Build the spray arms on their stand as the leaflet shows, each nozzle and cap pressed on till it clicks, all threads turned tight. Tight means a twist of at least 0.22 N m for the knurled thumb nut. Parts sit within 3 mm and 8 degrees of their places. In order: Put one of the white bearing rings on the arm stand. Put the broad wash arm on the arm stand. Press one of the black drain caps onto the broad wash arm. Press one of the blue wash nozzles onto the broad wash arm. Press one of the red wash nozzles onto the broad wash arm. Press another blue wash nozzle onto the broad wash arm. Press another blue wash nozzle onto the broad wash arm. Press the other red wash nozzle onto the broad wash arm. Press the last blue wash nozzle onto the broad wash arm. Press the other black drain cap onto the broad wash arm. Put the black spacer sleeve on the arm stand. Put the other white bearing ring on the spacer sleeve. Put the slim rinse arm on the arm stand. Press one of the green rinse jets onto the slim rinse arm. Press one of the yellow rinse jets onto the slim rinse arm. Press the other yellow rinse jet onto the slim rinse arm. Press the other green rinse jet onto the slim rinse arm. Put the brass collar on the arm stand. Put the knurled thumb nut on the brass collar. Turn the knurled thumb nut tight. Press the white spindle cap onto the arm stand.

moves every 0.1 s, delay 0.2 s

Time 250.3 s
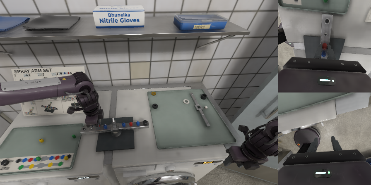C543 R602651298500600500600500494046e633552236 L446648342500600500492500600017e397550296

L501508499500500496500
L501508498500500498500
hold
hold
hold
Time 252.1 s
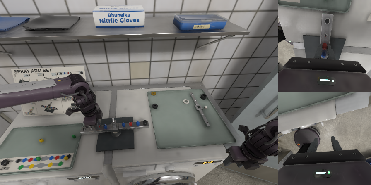C543 R602651298500600500600500494046e632552236 L446649342505600501492500600017e394551294

L499503499
L500503499
hold
L500503500
L501503499
L502503499
L502503498
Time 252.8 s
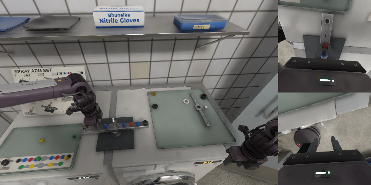C543 R602651298500600500600500494046e632552237 L446649343505600500492500600017e394551294

hold
L502502497
L502502496
hold
L501503496
hold
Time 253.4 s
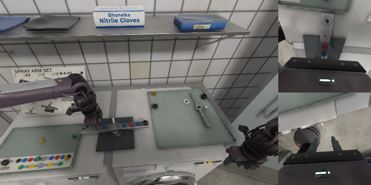C543 R602651298500600500600500494046e633552236 L446649342505600501491500600017e394551294

L500502496
L499503496
L499503497
L498503497
L498503498
L497503499
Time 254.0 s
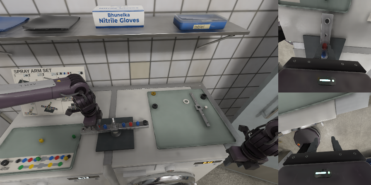C543 R602651298500600500600500494046e632552236 L446649342505600501492500600017e393551293

hold
L498503500
L497503501
L498503501
hold
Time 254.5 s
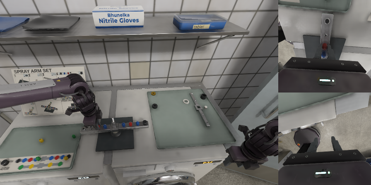C543 R601651298500600500600500494046e632552236 L446649343506600500492500600017e393551294

L499503502
L500503502
L500503501
L501503501
L503503500
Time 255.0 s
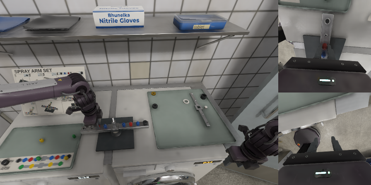C543 R601651298500600500600500494046e632552237 L446649343506600499492501600017e394551295

hold
L504502500
L504502499
L505502498
L506502497
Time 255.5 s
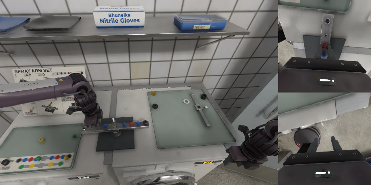C543 R602651298500600500600500494046e633552237 L446649343505600500492501600017e395551295

L506502496
L506501496
L505501496
L504502497499500498500
L502502497499499498500
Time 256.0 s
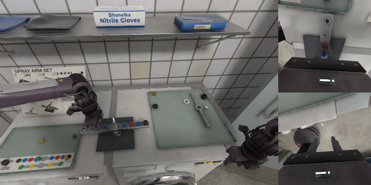C543 R602651298500600500600500494046e633552236 L447649342504600501491499600017e395551294

L501502497
L500502498
L499502498
hold
L499503498
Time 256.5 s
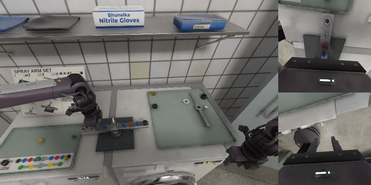C543 R602651298500600500600500494046e632552236 L446649342505600500490500600017e394551294

hold
L498503497
hold
L497503496
L496503497
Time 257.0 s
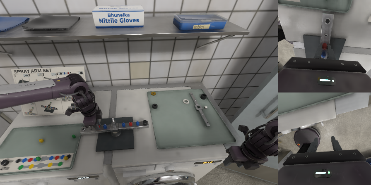C543 R601651298500600500600500494046e632552236 L446649342506600500490500600017e393551293

L494503497
hold
L493503497
L492504498
L492504498
